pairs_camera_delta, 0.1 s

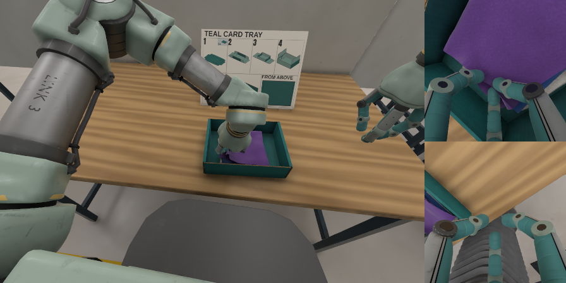R 352 -21 374, 0 66 75, 28 72 -63, 22, tips 0 -19 146, 17 9 147, -16 9 147. L 55 20 557, -6 36 93, 89 43 -12, 12, tips 0 5 145, 23 -13 147, -9 -7 145. Base. Head 9 49. Camera 1277, 0 -66 -75

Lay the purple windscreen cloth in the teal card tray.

R: position x=+0 y=+0 z=+0 grip=+1 thumb thumb_x=+0 thumb_y=+0 thumb_z=+0 index index_x=+0 index_y=+0 index_z=+0 middle middle_x=+0 middle_y=+0 middle_z=+0 | L: position x=+1 y=-6 z=+5 rotation rx=+0.0 ry=+0.4 rz=+0.6 grip=-12 thumb thumb_x=+0 thumb_y=-7 thumb_z=-4 index index_x=+0 index_y=+0 index_z=+0 middle middle_x=+8 middle_y=+7 middle_z=-5 | base forward=+0 left=+0 turn_left=+0.0 | head pan=+0.2 tilt=+0.0
